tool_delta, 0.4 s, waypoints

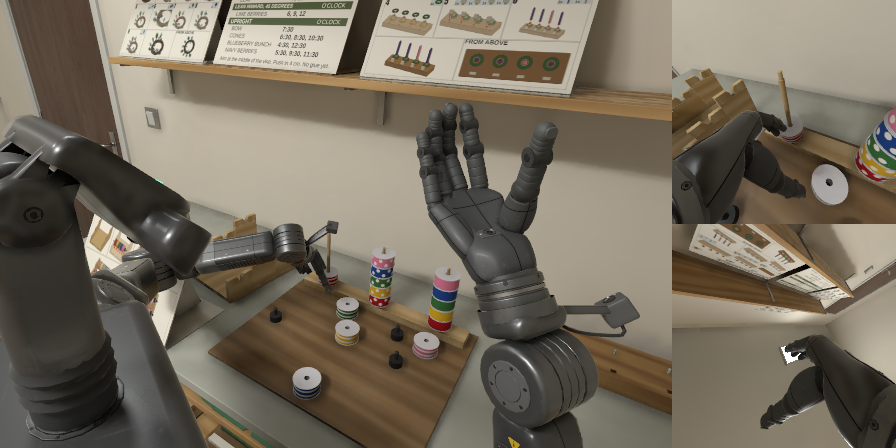R 146 72 362, -10 -99 2, -27 5 96, 96, tips 15 -12 123, 21 106 124, 4 106 125, -13 107 122, -28 104 102. L -20 591 900, 43 90 10, 23 0 -97, 87, tips 15 5 125, 24 -97 126, 7 -97 126, -10 -41 60, -22 -40 54. Base. Camera 692, 1 43 90, 100 -2 0

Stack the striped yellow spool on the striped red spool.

R501500500500500500500t500500500i500500500r500500500l500500500 L515641534496503508505t500502500i500496500m500497500r500501507l500501505 B500500500
